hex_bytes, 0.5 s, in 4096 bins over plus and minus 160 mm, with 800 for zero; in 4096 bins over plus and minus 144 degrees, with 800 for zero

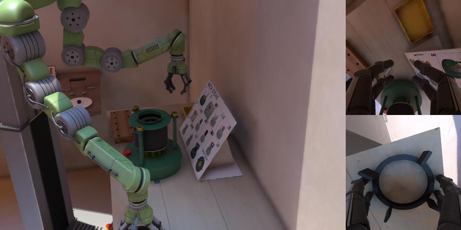R -133 1019 984, 0 100 0, -100 0 8, 126, tips 19 -77 144, 18 75 145, -18 75 145, -18 -76 145. L 5 814 1731, 0 100 0, 93 -1 -37, 40, tips 19 28 146, 18 -28 147, -18 -28 146, -18 28 146. Base. Camera 1034, -1 48 88, 100 2 0

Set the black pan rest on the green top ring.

8007FF82380080080020C80089383680073381D80073D8248008D182B800800800800800800AEA800800800800800800800800800800800800800800800
